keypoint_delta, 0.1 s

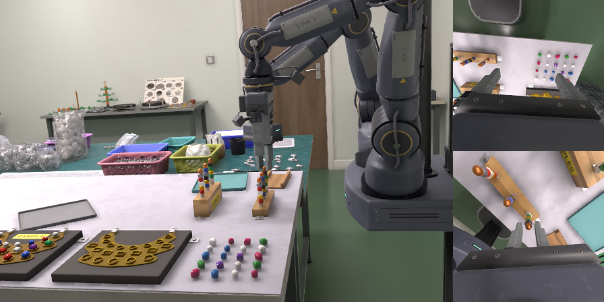R 83 338 1352, 0 100 0, -71 0 71, 23. L 65 218 1069, 0 100 0, -20 0 -98, 110. Base. Camera 1297, -2 21 98, 100 8 0

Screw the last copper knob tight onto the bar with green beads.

R500479504501499500501499500 L500500500500500500500500500 B500500500
